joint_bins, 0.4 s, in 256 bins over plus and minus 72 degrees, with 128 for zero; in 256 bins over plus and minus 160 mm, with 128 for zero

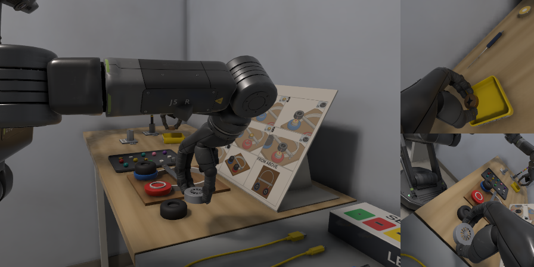R joints 109 46 -102 59 134 -99 -104, 534 -318 91, 0 0 -100, -48 88 0, 40, tips 15 19 124, 24 74 125, 6 74 125, -10 43 56, -22 42 51. L joints 69 77 -54 102 60 -68 35, 532 469 65, 0 8 -100, -98 -20 -2, 25, tips 16 -24 124, 24 -65 125, 6 -65 125, -10 -43 56, -22 -42 51. Torso joints 183. Base. Camera 461 -853 315, 14 97 -21, 99 -14 0

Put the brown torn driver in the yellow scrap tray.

128 128 128 128 128 128 128 66 128 128 128 128 128 128 128 128 128 128 128 128 128 128 128 128 128 128 128 128 127 128 26 128 128 128 128 128 128 128 128 128 128 128 128 128 128 128 128 128 128 128
